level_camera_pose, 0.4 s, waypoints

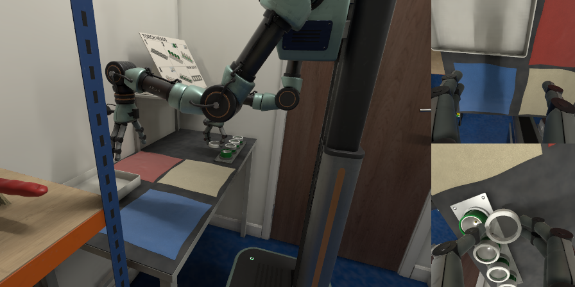R 8 390 1089, 0 100 0, -80 0 60, 54, tips 0 -36 146, 12 34 146, -12 35 146. L -273 282 715, 0 100 0, 32 0 95, 126, tips 0 75 145, 12 -74 147, -12 -74 147. Base. Camera 1216, 1 34 94, 100 -3 0
R502598522500600500420500560054t500500500i500500500m500500500 L432570429500600500532500595126t500500500i500500500m500500500 B500500500

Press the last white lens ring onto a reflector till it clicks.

R512598517500600500409500541040t500508499i500495499m500495499
